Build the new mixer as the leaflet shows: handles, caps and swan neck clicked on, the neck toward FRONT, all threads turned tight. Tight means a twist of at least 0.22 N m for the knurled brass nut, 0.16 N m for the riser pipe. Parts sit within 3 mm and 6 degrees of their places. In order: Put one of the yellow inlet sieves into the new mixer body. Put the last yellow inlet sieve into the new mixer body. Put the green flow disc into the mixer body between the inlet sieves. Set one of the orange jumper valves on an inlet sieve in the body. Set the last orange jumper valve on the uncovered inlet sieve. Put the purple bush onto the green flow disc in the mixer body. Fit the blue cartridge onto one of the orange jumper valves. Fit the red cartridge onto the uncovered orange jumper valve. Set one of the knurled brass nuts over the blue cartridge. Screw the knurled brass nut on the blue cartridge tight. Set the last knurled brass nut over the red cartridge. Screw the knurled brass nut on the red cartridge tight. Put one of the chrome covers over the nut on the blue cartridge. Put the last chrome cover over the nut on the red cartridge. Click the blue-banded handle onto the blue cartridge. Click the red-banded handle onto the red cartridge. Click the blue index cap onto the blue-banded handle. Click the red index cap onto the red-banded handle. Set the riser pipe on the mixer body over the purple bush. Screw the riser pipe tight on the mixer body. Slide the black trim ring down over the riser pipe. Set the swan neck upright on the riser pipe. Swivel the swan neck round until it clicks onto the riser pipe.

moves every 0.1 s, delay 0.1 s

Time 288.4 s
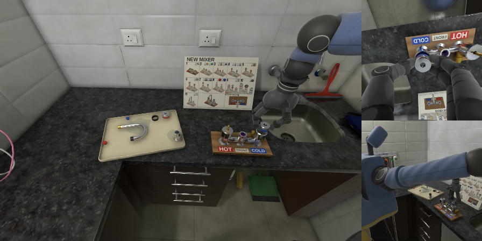C543 R588613369499600500402499522030t500474676i515526678m485526677e673507307 E494544

R499512499
R499513499
hold
hold
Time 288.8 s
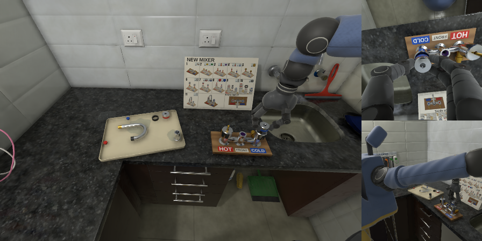C543 R588614370499600501402499522030t500473675i515525677m485526677e674508308 E494544

R500512498
hold
R500511499
R499507499
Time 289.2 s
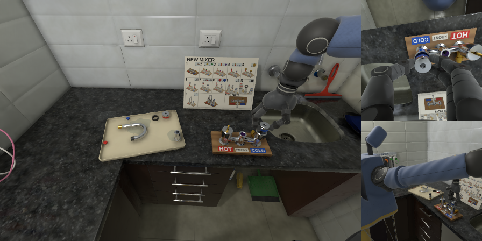C543 R588615370499600501402499522029t500474675i515526677m485526677e674508308 E494544

R499501499
R500495499
R500492499
R499492499
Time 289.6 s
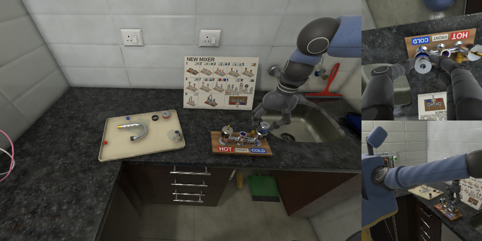C543 R588614369499600500402499522029t500474675i515526677m485526677e674508307 E494544

hold
hold
Rt500518494i500485496m500485496
Rt500499500i500499500m500499500
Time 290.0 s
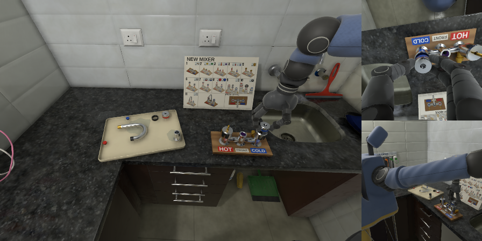C543 R588614369499600500402499522030t500474676i515526677m485527678e673508306 E494544

Rt500499500i500501500m500501500
Rt500498499i500502499m500502499
Rt500497499i500503499m500503499
Rt500495500i500505500m500504500
